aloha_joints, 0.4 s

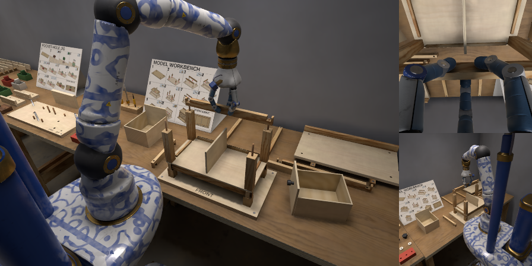R joints 7 18 -17 95 5 69 -84, 469 -163 266, -3 0 -100, 54 84 -2, 25, tips 0 -25 147, 22 11 147, -10 6 147. Torso joints 579. Base. Camera -241 -477 697, 71 42 -56, 49 -87 -5
[0.129, 0.317, -0.303, 1.666, 0.087, 1.203, -1.458, 0.18, 0.000, -0.025, 0.147, 0.022, 0.011, 0.147, -0.010, 0.006, 0.147, 0.579, 0.000, 0.000, 0.000]

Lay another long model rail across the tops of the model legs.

[0.133, 0.336, -0.298, 1.710, 0.094, 1.138, -1.463, 0.07, 0.000, -0.023, 0.146, 0.020, 0.013, 0.146, -0.001, 0.001, 0.142, 0.579, 0.000, 0.000, 0.000]
